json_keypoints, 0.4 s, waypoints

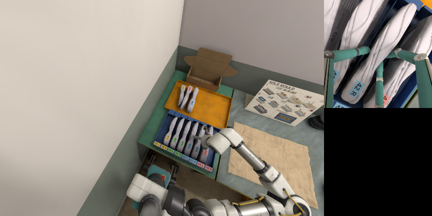R 471 -177 74, 24 6 -97, 5 -100 -5, 23, tips 0 -26 199, 9 10 197, -9 10 197. Base. Camera 225 18 904, 40 19 -90, 41 -91 -1
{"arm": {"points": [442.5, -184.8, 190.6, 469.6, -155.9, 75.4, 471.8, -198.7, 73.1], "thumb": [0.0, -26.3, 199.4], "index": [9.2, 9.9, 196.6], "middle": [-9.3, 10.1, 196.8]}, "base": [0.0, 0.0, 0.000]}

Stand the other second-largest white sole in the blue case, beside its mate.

{"arm": {"points": [442.3, -185.0, 193.3, 469.7, -153.7, 78.1, 472.2, -202.9, 75.8], "thumb": [0.0, -29.3, 199.6], "index": [12.9, 11.7, 196.7], "middle": [-12.8, 12.2, 196.8]}, "base": [0.0, -0.1, 0.000]}
